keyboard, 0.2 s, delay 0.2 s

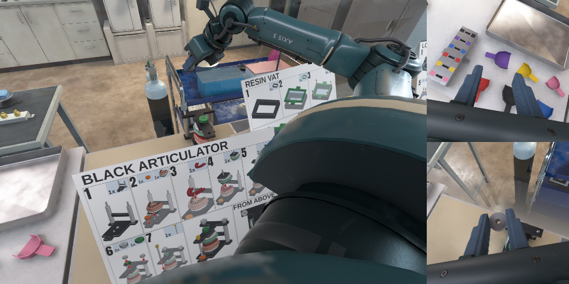R -66 248 591, -55 70 44, 63 0 78, 23. L -641 278 -38, -39 71 59, 83 0 56, 43. Base. Head -49 43. Camera 1417, 0 69 73, 100 0 0

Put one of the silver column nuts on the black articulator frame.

R> a9 f32 w9 e1 x23
